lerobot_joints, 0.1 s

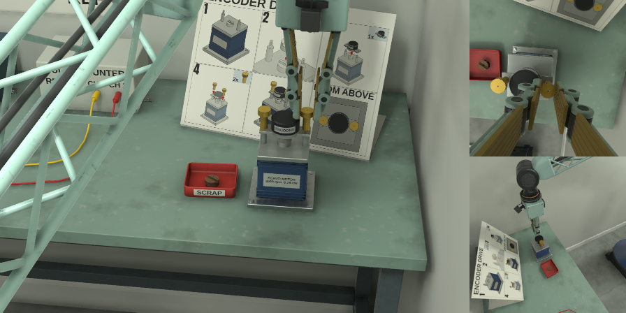R joints 15 69 42 0 69 167, 1070 -288 199, 0 0 -100, -4 -100 0, 22. Torso joints 250. Base. Camera -159 -307 909, 82 10 -56, 12 -99 0
{"j1.pos": 15.4, "j2.pos": 69.5, "j3.pos": 41.5, "j4.pos": -0.1, "j5.pos": 69.0, "j6.pos": 167.0, "grip.pos": 13, "t1.pos": 249.7, "forward.pos": 0.0, "left.pos": 0.0, "turn_left.pos": 0.0}

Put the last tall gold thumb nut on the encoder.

{"j1.pos": 15.5, "j2.pos": 69.5, "j3.pos": 41.5, "j4.pos": -0.1, "j5.pos": 68.9, "j6.pos": 167.1, "grip.pos": 0, "t1.pos": 249.7, "forward.pos": 0.0, "left.pos": 0.0, "turn_left.pos": 0.0}
